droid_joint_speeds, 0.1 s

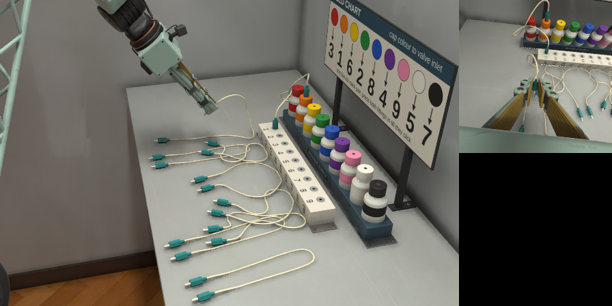R joints 25 35 104 -56 41 -68, 702 -517 974, -3 -59 -81, -100 6 0, 14. Torso joints 37. Base. Camera -559 -277 1630, 82 -19 -54, -24 -97 -1

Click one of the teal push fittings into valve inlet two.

[0.06, 0.08, 0.29, -1.25, 0.26, 1.08, 1.00, 0.000, 0.000, 0.000, 0.00]
